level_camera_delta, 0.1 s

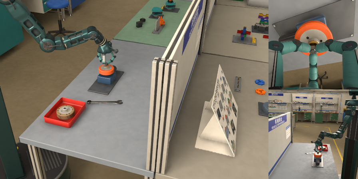R -164 929 1687, 4 100 1, -91 4 -42, 13, tips 0 -15 135, 13 7 136, -13 8 136. Base. Camera 1059, 1 55 83, 100 -2 0

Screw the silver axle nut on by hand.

R500500500500500500502t500498500i501501500m499501500 B500500500
